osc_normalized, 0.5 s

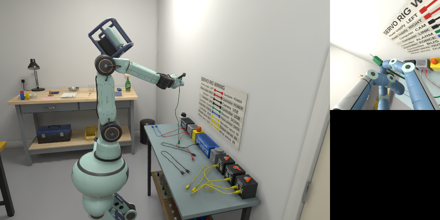R 462 211 525, 68 72 -15, -3 -18 -98, 13, tips 0 28 100, 8 -2 141, -7 -2 141. Base. Camera -16 -1162 795, 25 92 -32, 97 -25 3

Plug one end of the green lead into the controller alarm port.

[0.014, 0.102, 0.000, 0.014, 0.015, 0.049, 0.79, 0.000, 0.000, 0.000, 0.000, 0.000, 0.000, 0.000, 0.000, 0.000, 0.000, 0.000, 0.000]
